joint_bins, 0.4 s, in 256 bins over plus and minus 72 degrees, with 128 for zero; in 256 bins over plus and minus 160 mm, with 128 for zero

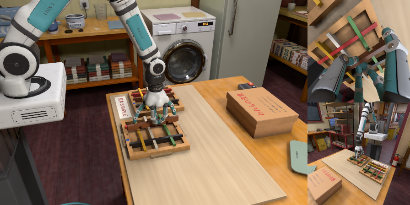R joints -5 36 119 -1 23 93, 509 36 90, 3 -1 -100, 5 -100 1, 6, tips 0 -12 146, 89 -29 145, 6 8 146, -6 9 146, -90 -30 145. Torso joints 784. Base. Camera 278 -823 710, 21 83 -51, 97 -25 -1

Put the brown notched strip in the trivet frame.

127 129 129 130 126 131 18 128 128 128 128 128 128 128 128 128 128 128 128 128 128 128 128 128 128 128
